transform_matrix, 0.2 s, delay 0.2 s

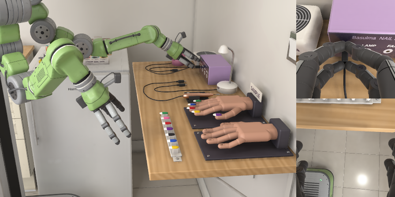R 398 -421 89, 53 8 -85, 7 -100 -5, 126, tips 18 -74 147, 18 74 147, -18 74 147, -18 -74 147. L 772 216 55, 83 -1 -55, -2 -100 0, 0, tips 18 3 145, 18 -5 145, -18 -9 146, -18 7 146. Base. Camera 385 -1358 578, 10 91 -40, 99 -11 0
right matrix: 0.846 0.070 0.529 0.398 0.032 -0.996 0.080 -0.421 0.532 -0.051 -0.845 0.089; gripper: 0.126; thumb: 0.018 -0.074 0.147; index: 0.018 0.074 0.147; middle: -0.018 0.074 0.147; ring: -0.018 -0.074 0.147
left matrix: 0.553 -0.015 0.833 0.772 -0.005 -1.000 -0.015 0.216 0.833 0.004 -0.553 0.055; gripper: 0.000; thumb: 0.018 0.003 0.145; index: 0.018 -0.005 0.145; middle: -0.018 -0.009 0.146; ring: -0.018 0.007 0.146
base: 0.000 0.000 0.000

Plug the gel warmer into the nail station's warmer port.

right matrix: 0.847 0.070 0.526 0.400 0.033 -0.996 0.079 -0.421 0.530 -0.050 -0.846 0.088
left matrix: 0.540 -0.015 0.842 0.777 -0.004 -1.000 -0.016 0.216 0.842 0.005 -0.540 0.056; thumb: 0.018 -0.035 0.112; index: 0.018 0.045 0.093; middle: -0.018 0.045 0.092; ring: -0.018 -0.045 0.092
